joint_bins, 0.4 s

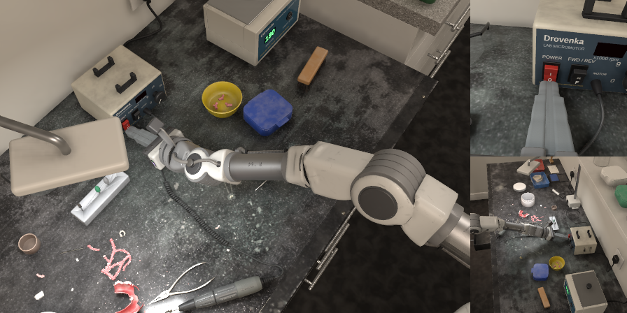R joints -42 78 21 49 -139 19 -56, 609 648 26, 68 61 -41, 66 -75 0, 0. Torso joints 223. Camera -7 497 921, 50 -6 -86, -14 -99 -2

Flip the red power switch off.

127 129 126 125 131 126 126 0 128
